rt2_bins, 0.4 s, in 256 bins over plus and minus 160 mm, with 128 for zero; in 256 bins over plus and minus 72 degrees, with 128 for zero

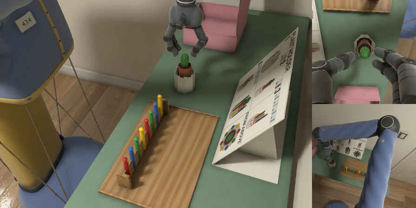R 623 126 174, 0 1 -100, -99 13 0, 40, tips 0 -32 177, 15 31 178, -15 30 178. Camera 790 -773 806, -22 68 -70, 97 26 -5

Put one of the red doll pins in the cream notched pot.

0 120 85 142 128 128 139 218 128 132 128 128 125 128 128 124 128
